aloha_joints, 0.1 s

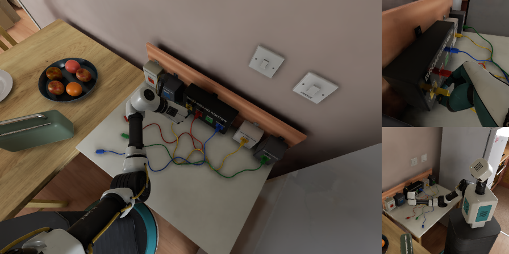R joints 25 24 68 -28 -95 141, 454 -579 58, 37 -45 -81, -78 -63 0, 3, tips 16 34 125, 16 60 126, 7 45 63, -10 43 56, -22 42 51. Torso joints 353. Base. Camera 66 -440 787, 38 -17 -91, -27 -96 7
[0.433, 0.418, 1.185, -0.484, -1.654, 2.464, 0.03, 0.016, 0.034, 0.125, 0.016, 0.060, 0.126, 0.007, 0.045, 0.063, -0.010, 0.043, 0.056, -0.022, 0.042, 0.051, 0.353, 0.000, 0.000, 0.000]

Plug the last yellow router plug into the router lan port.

[0.441, 0.415, 1.175, -0.488, -1.650, 2.464, 0.00, 0.018, 0.050, 0.119, 0.019, 0.043, 0.119, 0.007, 0.045, 0.063, -0.010, 0.043, 0.057, -0.022, 0.042, 0.052, 0.353, 0.000, 0.000, 0.000]
